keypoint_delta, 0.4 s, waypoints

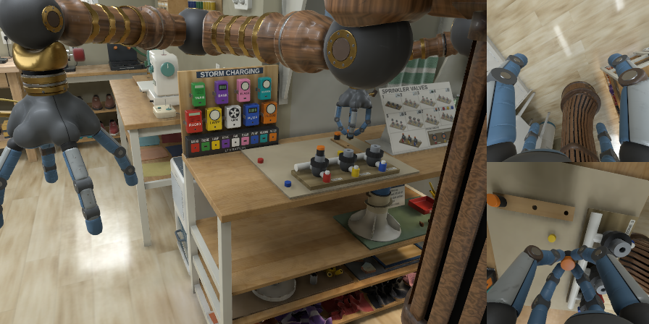R 439 502 1432, 0 100 1, -24 1 -97, 23, tips 0 -21 178, 22 0 178, 0 21 178, -20 0 179. L -293 312 551, 0 100 0, -65 1 76, 195, tips 0 110 179, 110 0 179, 0 -110 179, -110 0 179. Camera 639, 0 41 91, 100 0 0

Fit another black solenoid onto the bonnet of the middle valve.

R475475415476501482522501512t500509495i485500492m500486493r515500492 L499500500
